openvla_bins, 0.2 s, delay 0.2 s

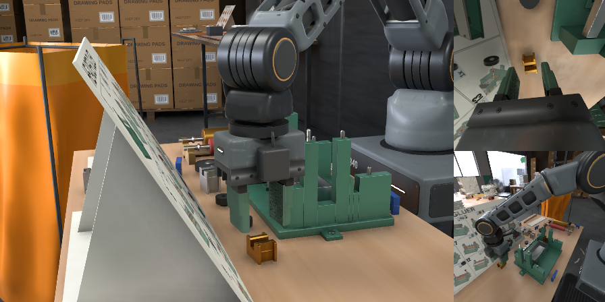R 40 78 656, 2 97 25, 93 -11 35, 42. Base. Camera 297, -3 -97 -25

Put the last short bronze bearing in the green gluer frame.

128 136 130 128 130 128 113 128 128 128
